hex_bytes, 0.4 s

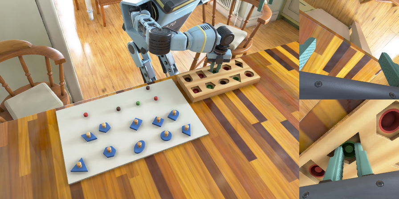R 338 812 937, 0 100 1, 100 0 -6, 20. L 630 607 1238, 0 100 0, 73 0 69, 110. Base. Camera 853, 0 74 67, 100 0 0

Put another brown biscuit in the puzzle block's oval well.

7FB7EC746800800800D0E800800800800800800000800800800
